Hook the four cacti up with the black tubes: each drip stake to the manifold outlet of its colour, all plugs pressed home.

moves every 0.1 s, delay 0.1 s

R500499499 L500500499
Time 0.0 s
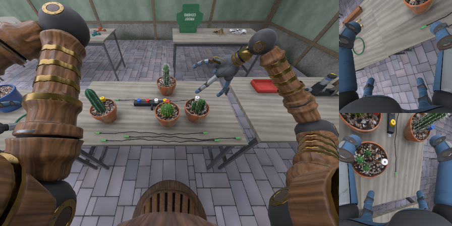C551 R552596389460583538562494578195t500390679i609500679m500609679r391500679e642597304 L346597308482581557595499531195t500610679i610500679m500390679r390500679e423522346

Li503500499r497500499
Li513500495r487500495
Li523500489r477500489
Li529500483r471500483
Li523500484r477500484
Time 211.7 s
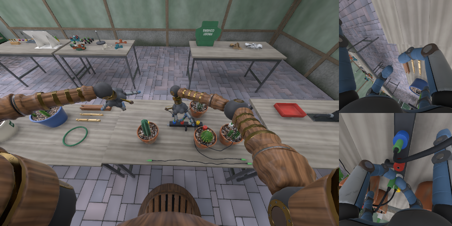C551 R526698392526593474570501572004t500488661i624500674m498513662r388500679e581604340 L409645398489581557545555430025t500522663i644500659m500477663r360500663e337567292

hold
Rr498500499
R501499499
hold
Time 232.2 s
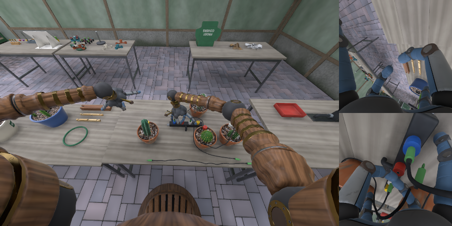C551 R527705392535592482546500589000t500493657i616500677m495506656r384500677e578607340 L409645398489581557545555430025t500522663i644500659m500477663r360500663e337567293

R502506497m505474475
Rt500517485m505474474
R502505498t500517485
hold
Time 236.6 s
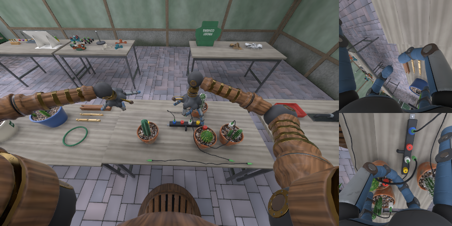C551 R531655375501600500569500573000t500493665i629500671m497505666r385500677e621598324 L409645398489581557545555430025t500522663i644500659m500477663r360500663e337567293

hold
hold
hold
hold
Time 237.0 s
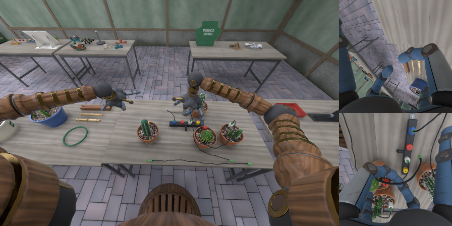C551 R531655375501600500569500573000t500493665i629500671m497505666r385500677e621598324 L409645398489581557545555430025t500522663i644500659m500477663r360500663e337567293

hold
hold
hold
hold
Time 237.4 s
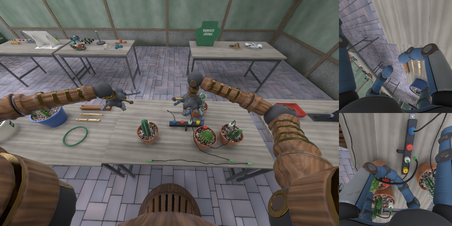C551 R531655375501600500569500573000t500493665i629500671m497505666r385500677e621598324 L409645398489581557545555430025t500522663i644500659m500477663r360500663e337567293

hold
hold
hold
hold
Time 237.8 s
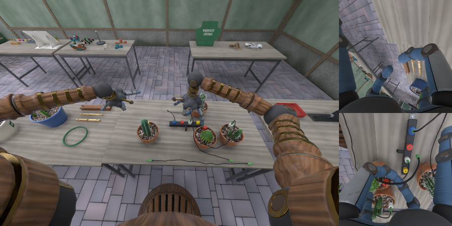C551 R531655375501600500569500573000t500493665i629500671m497505666r385500677e621598324 L409645398489581557545555430025t500522663i644500659m500477663r360500663e337567293

hold
hold
hold
hold
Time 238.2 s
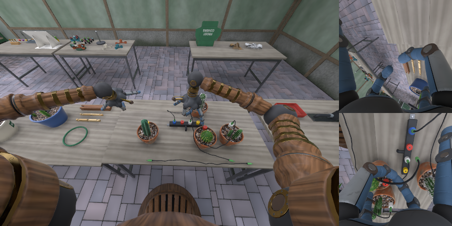C551 R531655375501600500569500573000t500493665i629500671m497505666r385500677e621598324 L409645398489581557545555430025t500522663i644500659m500477663r360500663e337567293

hold
hold
hold
hold
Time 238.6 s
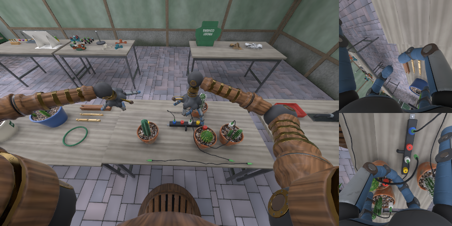C551 R531655375501600500569500573000t500493665i629500671m497505666r385500677e621598324 L409645398489581557545555430025t500522663i644500659m500477663r360500663e337567293

hold
hold
hold
hold
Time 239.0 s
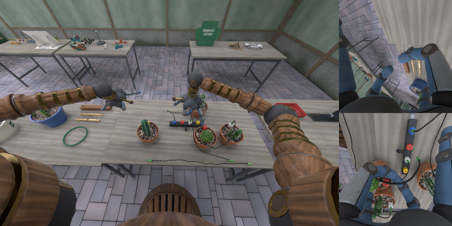C551 R531655375501600500569500573000t500493665i629500671m497505666r385500677e621598324 L409645398489581557545555430025t500522663i644500659m500477663r360500663e337567293

hold
hold
hold
hold
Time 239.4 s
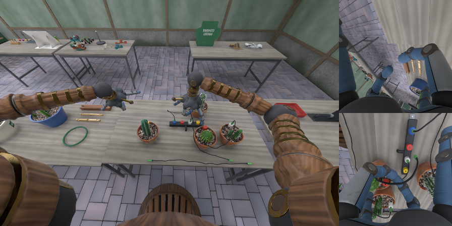C551 R531655375501600500569500573000t500493665i629500671m497505666r385500677e621598324 L409645398489581557545555430025t500522663i644500659m500477663r360500663e337567293

hold
hold
hold
hold
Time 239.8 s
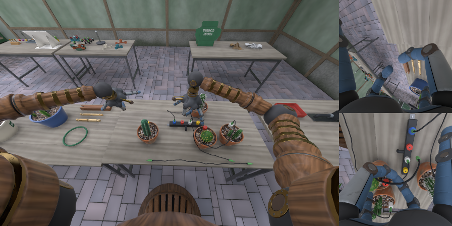C551 R531655375501600500569500573000t500493665i629500671m497505666r385500677e621598324 L409645398489581557545555430025t500522663i644500659m500477663r360500663e337567293

hold
hold
hold
hold
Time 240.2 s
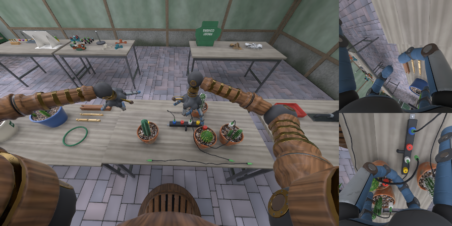C551 R531655375501600500569500573000t500493665i629500671m497505666r385500677e621598324 L409645398489581557545555430025t500522663i644500659m500477663r360500663e337567293

hold
hold
R500498495
R497498491500501501500e500497501
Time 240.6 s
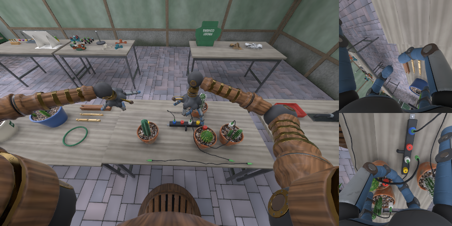C551 R531654375501600500569500573000t500493665i629500671m497505666r385500677e621599324 L409645398489581557545555430025t500522663i644500659m500477663r360500663e337567292

R492497486500502501500e500489504
R487496481500503500500e498485507
R479496480500503500500e491490510
R474497483500503500500e484498512
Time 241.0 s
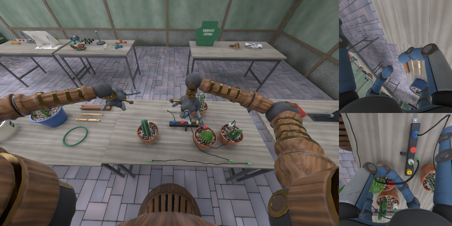C551 R525653368500600500571500570000t500493665i629500671m497505666r385500677e620594327 L409645398489581557545555430025t500522663i644500659m500477663r360500663e337567293

R471500489e478502514
R469502495500501501500e475504514
R469504501500501501500e474503514
R470506505
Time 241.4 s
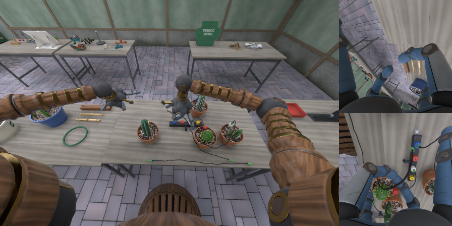C551 R511654366500600500573500568000t500493665i629500671m497505666r385500677e610595333 L409645398489581557545555430025t500522663i644500659m500477663r360500663e337567293

R471507508
R472508511
R474510513
R476511515e473501510
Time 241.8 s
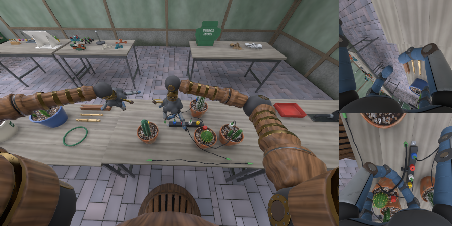C551 R499659371500600499573500568000t500493665i629500671m497505666r385500677e597596338 L409645398489581557545555430025t500522663i644500659m500477663r360500663e337567293

R477512516e475499509
R479512517501499501500
R480514518
R481515519501499500500
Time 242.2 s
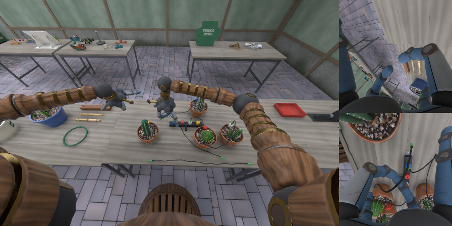C551 R489665379500600499573500569000t500493665i629500671m497505666r385500677e586597342 L409645398489581557545555430025t500522663i644500659m500477663r360500663e338567293

R482515520
R484516520501499501500
R485517520
R487518520501499501500
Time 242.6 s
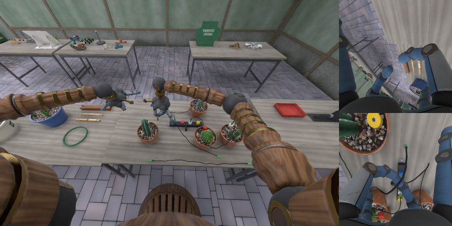C551 R481672388500600499572501570000t500493665i629500671m497505666r385500677e575599343 L409645398489581557545555430025t500522663i644500659m500477663r360500663e338567293

R489517519
R491516516
R494511511
R497507506
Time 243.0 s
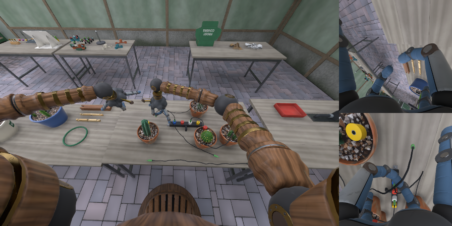C551 R476679396500600499571501570000t500493665i629500671m497505666r385500677e567601343 L409645398489581557545555430025t500522663i644500659m500477663r360500663e338567292

hold
R501500499501499500500
hold
hold
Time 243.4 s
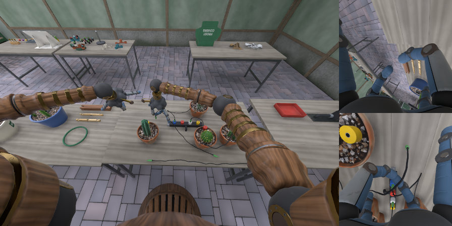C551 R476680396500600500571500571000t500493665i629500671m497505666r385500677e566601343 L409645398489581557545555430025t500522663i644500659m500477663r360500663e338567293

hold
hold
hold
hold
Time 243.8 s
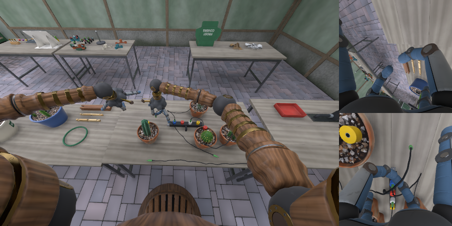C551 R476680396500600500571500571000t500493665i629500671m497505666r385500677e566601343 L409645398489581557545555430025t500522663i644500659m500477663r360500663e338567293

hold
hold
hold
hold
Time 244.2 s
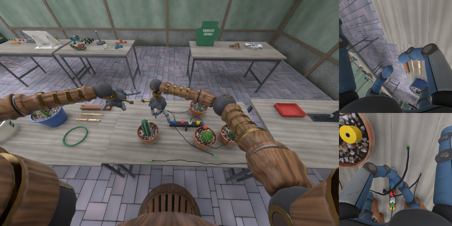C551 R476680396500600500571500571000t500493665i629500671m497505666r385500677e566601343 L409645398489581557545555430025t500522663i644500659m500477663r360500663e338567293

hold
hold
hold
hold
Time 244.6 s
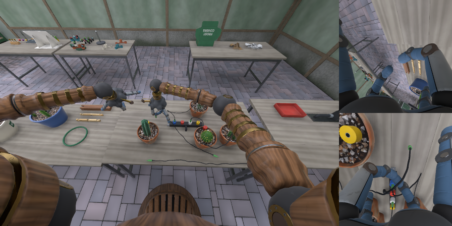C551 R476680396500600500571500571000t500493665i629500671m497505666r385500677e566601343 L409645398489581557545555430025t500522663i644500659m500477663r360500663e338567293

hold
hold
hold
hold
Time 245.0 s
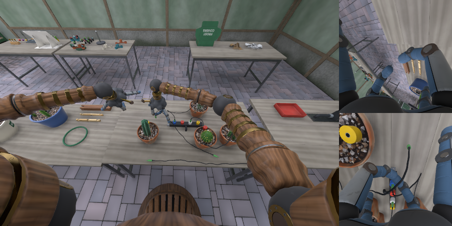C551 R476680396500600500571500571000t500493665i629500671m497505666r385500677e566601343 L409645398489581557545555430025t500522663i644500659m500477663r360500663e338567293

hold
hold
hold
hold
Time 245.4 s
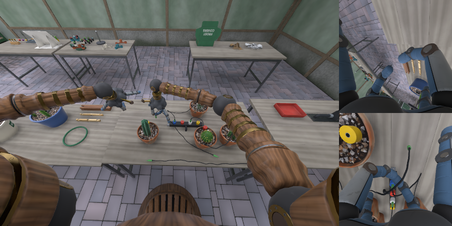C551 R476680396500600500571500571000t500493665i629500671m497505666r385500677e566601343 L409645398489581557545555430025t500522663i644500659m500477663r360500663e338567293

hold
hold
hold
hold
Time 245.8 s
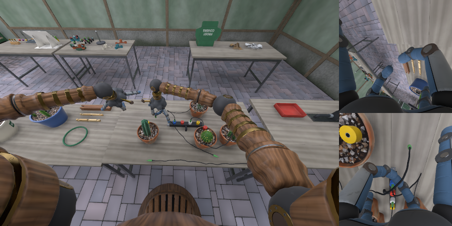C551 R476680396500600500571500571000t500493665i629500671m497505666r385500677e566601343 L409645398489581557545555430025t500522663i644500659m500477663r360500663e338567293

hold
hold
hold
hold
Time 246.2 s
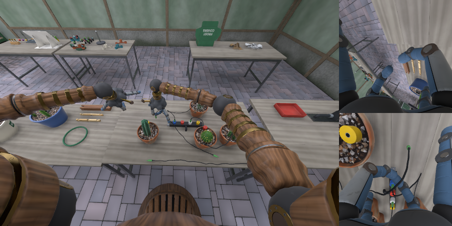C551 R476680396500600500571500571000t500493665i629500671m497505666r385500677e566601343 L409645398489581557545555430025t500522663i644500659m500477663r360500663e338567293

hold
hold
hold
hold
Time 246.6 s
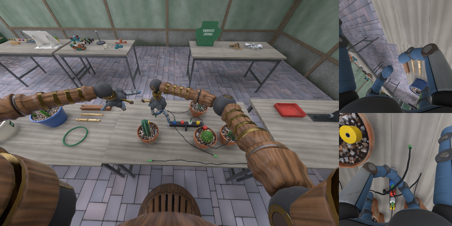C551 R476680396500600500571500571000t500493665i629500671m497505666r385500677e566601343 L409645398489581557545555430025t500522663i644500659m500477663r360500663e338567293

hold
hold
hold
hold
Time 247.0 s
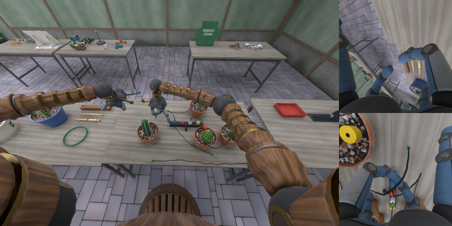C551 R476680396500600500571500571000t500493665i629500671m497505666r385500677e566601343 L409645398489581557545555430025t500522663i644500659m500477663r360500663e338567293

hold
hold
hold
hold
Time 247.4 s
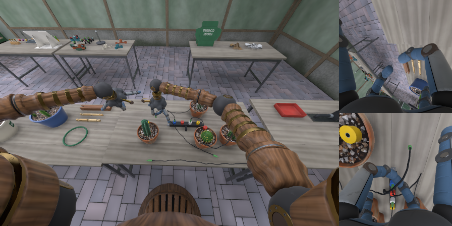C551 R476680396500600500571500571000t500493665i629500671m497505666r385500677e566601343 L409645398489581557545555430025t500522663i644500659m500477663r360500663e338567293

hold
hold
hold
hold
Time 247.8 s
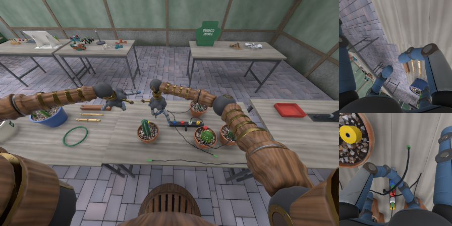C551 R476680396500600500571500571000t500493665i629500671m497505666r385500677e566601343 L409645398489581557545555430025t500522663i644500659m500477663r360500663e338567293

hold
hold
hold
R500501500
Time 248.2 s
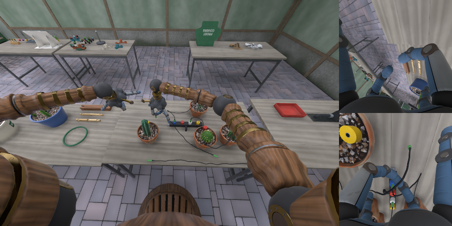C551 R476680396500600500571500571000t500493665i629500671m497505666r385500677e566601343 L409645398489581557545555430025t500522663i644500659m500477663r360500663e338567293

R499503502500501500500
R497508504500502500500
R496513505500502500500
R499517503500502500500
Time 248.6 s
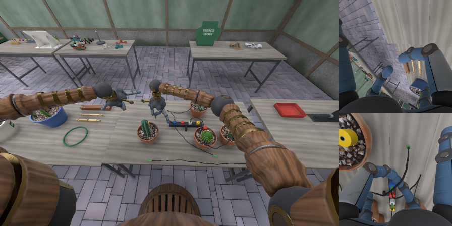C551 R474684398500600499572500569000t500493665i629500671m497505666r385500677e563603343 L409645398489581557545555430025t500522663i644500659m500477663r360500663e338567293

R504518500501503501500
R509516494501503501500
R514513489500503500500
R517510488500503500500
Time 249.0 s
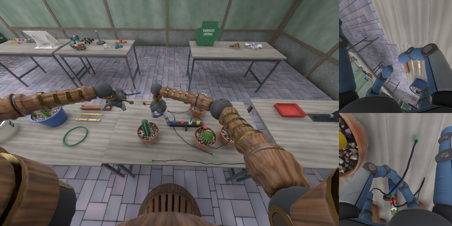C551 R478692397500600500575500566000t500493665i629500671m497505666r385500677e566607341 L409645398489581557545555430025t500522663i644500659m500477663r360500663e338567293

R517510486500503500500
R517509486500503500500e517507495
R518507486500502500500
R518506486500502500500
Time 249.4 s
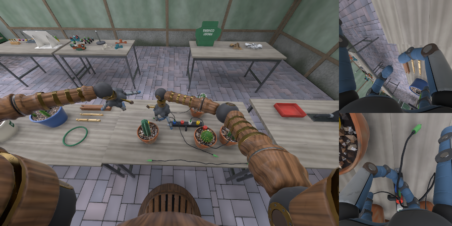C551 R485696391500600500578500563000t500493665i629500671m497505666r385500677e575611338 L409645398489581557545555430025t500522663i644500659m500477663r360500663e338566292

R518507486500502500500
R517506487500502500500
R515504490
R510503492499501500500
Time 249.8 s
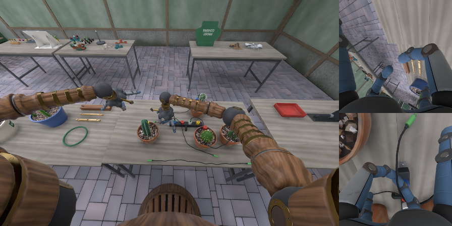C551 R492698386500600501580500560000t500493665i629500671m497505666r385500677e582615335 L409645398489581557545555430025t500522663i644500659m500477663r360500663e337566293

R506502494
hold
R502499499
R502499499
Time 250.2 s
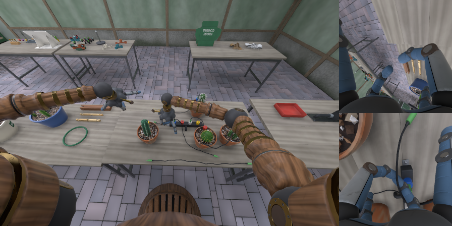C551 R493699385500600500580500560000t500493665i629500671m497505666r385500677e584616334 L409645398489581557545555430025t500522663i644500659m500477663r360500663e337567293

Re498496502
hold
hold
hold
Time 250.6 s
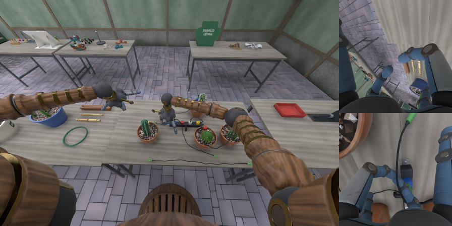C551 R493700385500600500580500560000t500493665i629500671m497505666r385500677e584615334 L409645398489581557545555430025t500522663i644500659m500477663r360500663e337567293

hold
R501498501
R501497503t500504495i503500498m503493493r494500498
R501497504t500486504i510500493m503513502r485500492
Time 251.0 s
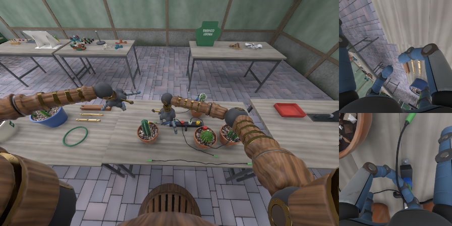C551 R493699386500600500580500560000t500492665i629500671m497505666r384500676e584615335 L409645398489581557545555430025t500522663i644500659m500477663r360500663e337567293

R501497503t500471506m503532506r479500488
Rt500470508i514500488m503536508r479500486
R501498500t500479504m502533506r485500489
Rt500490502i510500491m501523502r489500491
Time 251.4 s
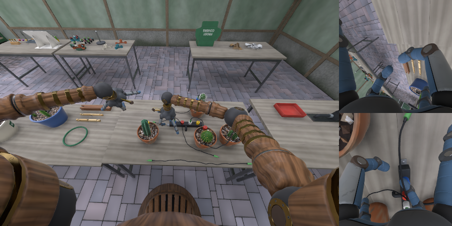C551 R493698387500600500580500560056t500462672i639500664m500538672r360500663e583614335 L409645398489581557545555430025t500522663i644500659m500477663r360500663e338567293

Rt500498500i509500492m501516501
hold
Rt500502498i505500496m500504500
Rm500500501
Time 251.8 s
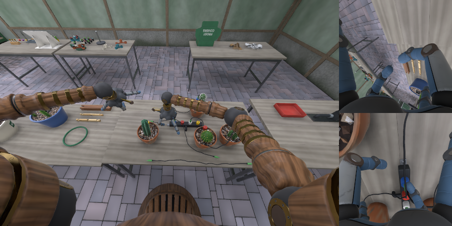C551 R493698387500600500580500560071t500460672i645500658m501551672r354500657e583614335 L409645398489581557545555430025t500522663i644500659m500477663r360500663e338567293

Rt500499500i501500499m500497500
Rm500496500
Rm499495500
Rm499494500
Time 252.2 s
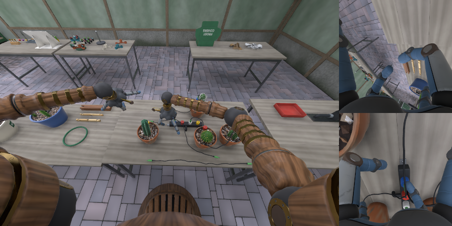C551 R493698387500600500580500560068t500459672i646500657m501547673r354500657e583614335 L409645398489581557545555430025t500522663i644500659m500477663r360500663e337567293

Rm499494500
Rm499494500
hold
Rm499497499
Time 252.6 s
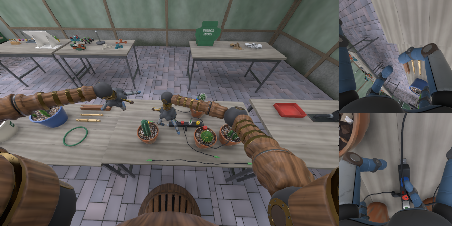C551 R493698387500600500580500560062t500459672i646500657m500541673r354500657e583614335 L409645398489581557545555430025t500522663i644500659m500477663r360500663e337567293

Rm499498499
Rt500502497m500497496
R500500502t500505493m500496493 L499498498
R499500505500499500500t500505493 L497498498
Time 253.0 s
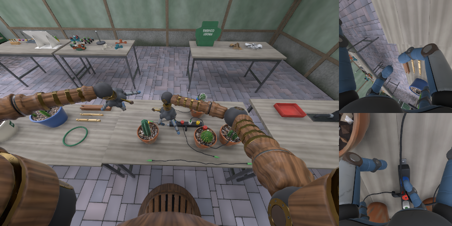C551 R493698388500600500580500560055t500462669i646500657m500537669r354500657e583614335 L409645398489581557545555430025t500522663i644500659m500477663r360500663e337567292

R496499511500497500500t500504495m500497494 L494498497
R493498516501496500500 L490497497
R488498519501495500500t500501498m500499498 L487497497
R483498518500494501500t500500502i499500501m500498499r501500501 L486497496
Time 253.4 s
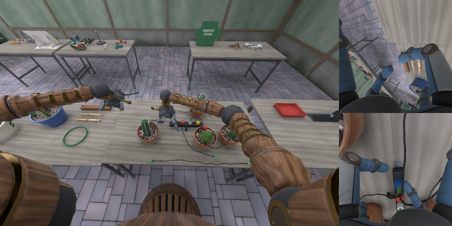C551 R489698394500600500576500565048t500466664i646500657m500534663r354500657e576612338 L404645397489581557545555430025t500522663i644500659m500477663r360500663e335566288

R479498515500494501500t500501502i496500503m500494497r504500504e470491509 L486496495e496495490
R477499511501494500500t500501499i499500500m500501500r499500500e469491508 L486496495e496494490
R476499508501494500500t500500499i501500499m500502501r499500499e468494505 L487496496e496496491
R475499505501494500500t500500498e468496503 L488496496e497498492
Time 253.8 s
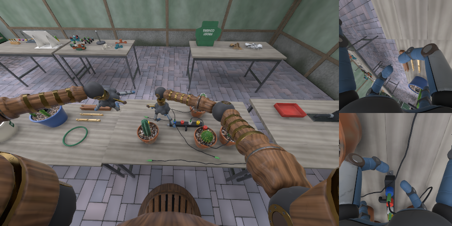C551 R479698400500600499570500572046t500466664i644500659m500533662r355500658e564608341 L398643395489581557545555430025t500522663i644500659m500477663r360500663e333563283

R474500502501495500500t500500499e468496502 L490497497e498498494
R474501500501495501500e468496502 L493498497
R474501499501495501500 L496498498
R474500498500495500500
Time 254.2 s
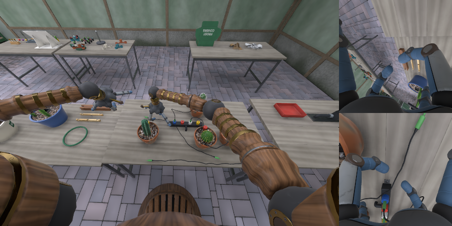C551 R468699401500600500564500577047t500466663i646500657m500534663r354500657e552607341 L394643395489581557545555430025t500522663i644500659m500477663r360500663e332562280

R477501497500496500500 L501499499
R480501497501497501500
R486500497501497501500
R492499497
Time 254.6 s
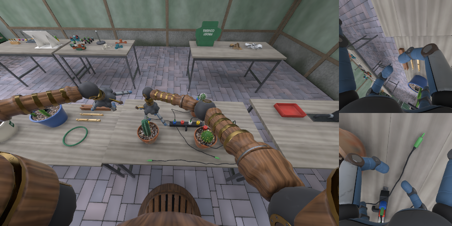C551 R459700400500600499560501580047t500466663i646500657m500534663r354500657e542606340 L394643395489581557545555430025t500522663i644500659m500477663r360500663e333562280

R497499498
hold
hold
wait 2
L501498498
